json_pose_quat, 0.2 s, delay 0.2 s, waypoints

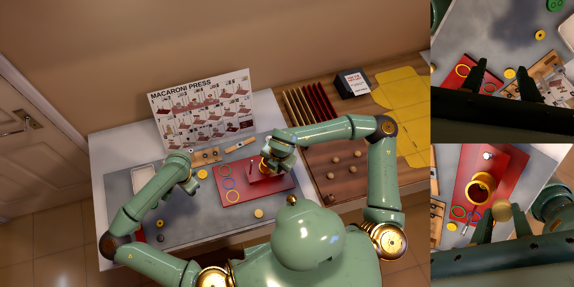R 415 -59 220, -1 1 -100, -79 -61 0, 31. L 437 260 194, 0 0 -100, 87 50 0, 50. Base. Camera 75 193 1240, 43 -6 -90, -26 -96 -5
{"right": {"position": [0.415, -0.059, 0.220], "rotation": [0.000, -0.897, 0.443, 0.005], "gripper": 0.031}, "left": {"position": [0.437, 0.260, 0.194], "rotation": [0.001, -0.500, -0.866, 0.000], "gripper": 0.050}, "base": [0.000, 0.000, 0.000]}

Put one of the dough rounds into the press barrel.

{"right": {"position": [0.462, -0.055, 0.213], "rotation": [0.003, -0.880, 0.476, 0.000], "gripper": 0.019}, "left": {"rotation": [0.001, -0.500, -0.866, -0.002]}}
